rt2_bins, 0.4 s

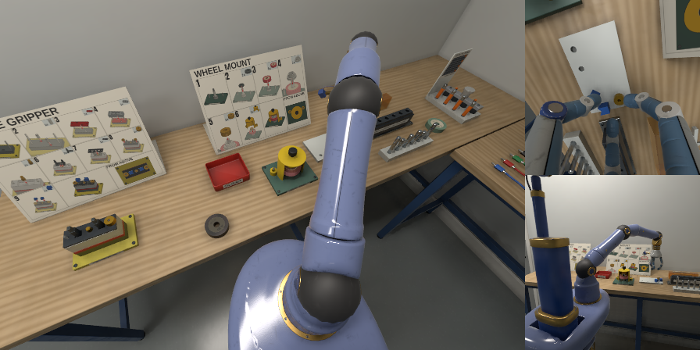R 580 -298 109, -2 0 -100, 82 -57 -2, 36, tips 0 -26 147, 22 13 147, -22 13 147. Base. Head -14 54. Camera 11 133 666, 57 -14 -81, -24 -97 0

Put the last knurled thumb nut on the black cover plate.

0 134 105 95 129 128 109 190 128 128 128 128 128 128 128 128 128 128 128 128 128 128
